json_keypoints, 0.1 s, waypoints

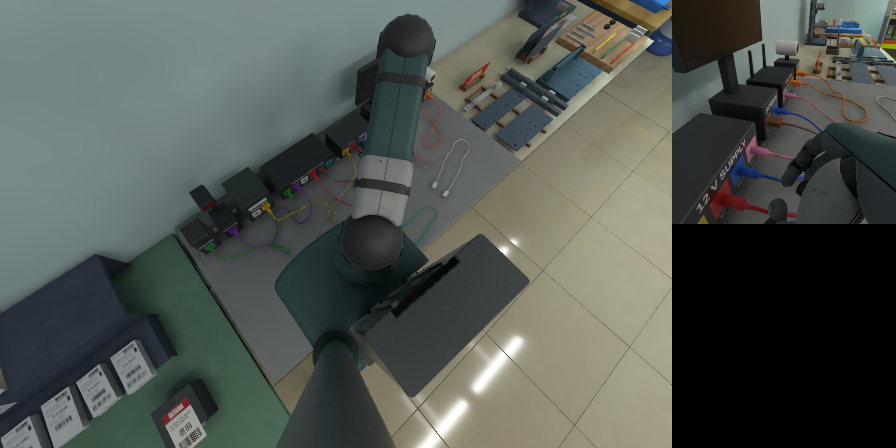R 411 -339 71, 62 7 -78, -2 -99 -11, 7, tips 17 30 107, 18 62 107, 6 43 74. Base. Head -38 69. Camera -16 139 903, 29 -22 -93, -61 -79 0
{"arm": {"points": [336.4, -347.2, 164.7, 411.3, -325.0, 72.6, 410.7, -352.3, 69.6], "thumb": [17.4, 30.1, 106.6], "index": [18.1, 61.8, 107.4], "middle": [5.8, 43.2, 73.6]}, "base": [0.0, 0.0, 0.000], "head": [-0.656, 1.200]}

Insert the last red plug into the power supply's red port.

{"arm": {"points": [350.1, -348.5, 154.3, 423.1, -327.7, 60.7, 422.5, -349.9, 58.0], "thumb": [17.5, 31.7, 106.0], "index": [18.1, 59.8, 107.1], "middle": [5.7, 43.3, 73.6]}, "base": [0.1, 0.0, 0.001]}
